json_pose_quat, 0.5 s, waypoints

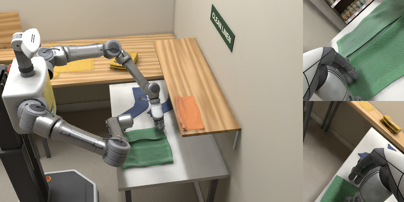R 467 47 792, -1 2 -100, -11 99 2, 35, tips 14 25 134, 25 77 135, 7 76 135, -11 77 131. L 691 75 793, 10 -2 -99, -7 100 -3, 35, tips 14 -25 134, 25 -76 135, 7 -77 135, -11 -77 132. Base. Camera 443 -1324 2194, 11 76 -64, 99 -15 0
{"right": {"position": [0.467, 0.047, 0.792], "rotation": [0.002, 0.054, -0.998, -0.009], "gripper": 0.035, "thumb": [0.014, 0.025, 0.134], "index": [0.025, 0.077, 0.135], "middle": [0.007, 0.076, 0.135], "ring": [-0.011, 0.077, 0.131]}, "left": {"position": [0.691, 0.075, 0.793], "rotation": [0.051, -0.036, 0.998, -0.012], "gripper": 0.035, "thumb": [0.014, -0.025, 0.134], "index": [0.025, -0.076, 0.135], "middle": [0.007, -0.077, 0.135], "ring": [-0.011, -0.077, 0.132]}, "base": [0.000, 0.000, 0.000]}

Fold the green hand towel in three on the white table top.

{"right": {"position": [0.464, 0.046, 0.775], "rotation": [0.002, 0.062, -0.998, -0.009], "gripper": 0.036, "index": [0.025, 0.077, 0.136], "middle": [0.006, 0.077, 0.135], "ring": [-0.011, 0.078, 0.131]}, "left": {"position": [0.690, 0.075, 0.776], "rotation": [0.050, -0.036, 0.998, -0.010], "gripper": 0.036, "thumb": [0.015, -0.024, 0.134]}}
